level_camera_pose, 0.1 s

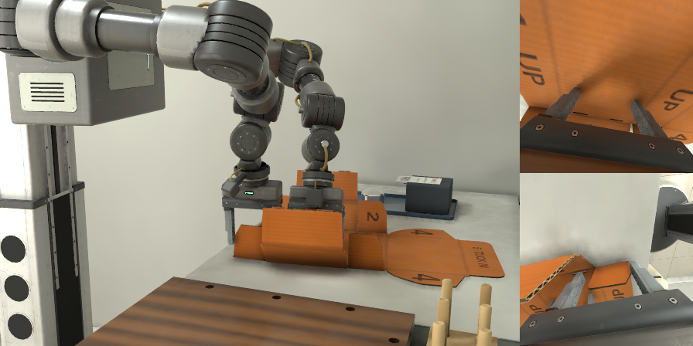R -13 363 1106, 2 100 10, -97 0 24, 81. L 113 393 1164, -8 94 -32, 97 0 -24, 92. Base. Camera 410, 0 20 98, 100 0 0
R497591527502600510403500524081 L528598541492594468597500476092 B500500500

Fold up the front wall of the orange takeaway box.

R499589526502599510403500524080 L528602541492595468597500476092
